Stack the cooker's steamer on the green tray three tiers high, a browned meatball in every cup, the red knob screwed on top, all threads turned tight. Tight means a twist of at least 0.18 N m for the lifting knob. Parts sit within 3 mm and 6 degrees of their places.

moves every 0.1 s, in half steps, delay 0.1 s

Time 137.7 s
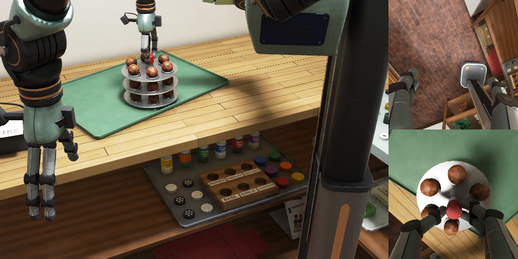C532 R465648606500600500525500597021t500480645i512518646m488519646e545595602 L448614400500600500509500600126t500575645i512426647m488426647e494496374

R502498501500618500500t500509497i500493498m500493498
R502498501500622500500t500503499i500498499m500497499
R503498499502610501500t500499500i500501500m500501500
R503498499502572501500t500498500i500502500m500502500
R503498499500520500500t500497500i500503500m500503500
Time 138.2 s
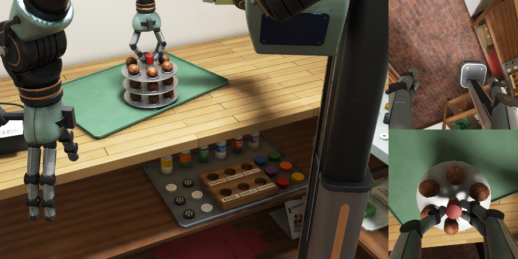C532 R465648607500600500596500529024t500479645i512520646m488520646e545595602 L448614400500600500509500600126t500575645i512426647m488426647e494496374

R503498499500458500500t500496500i500504500m500504500
R503498499500408500500m500503500
R503498499500384500500i500503500
R503498499500380500500m500501500
R504498498500378500500m500501500
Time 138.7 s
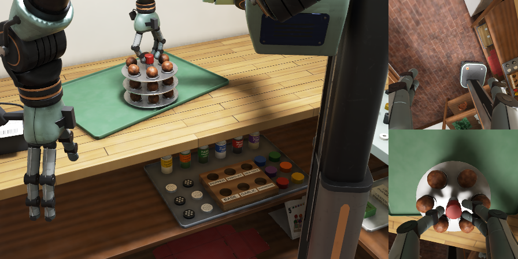C532 R465648607500600500563500578032t500475645i512524647m488524646e545595602 L448614400500600500509500600126t500575645i512426647m488426647e494496374

R504498498500378500500
R503498499500382500500m500501500
R503498499500382500500t500499500
R503498499500382500500
R504498500500378500500
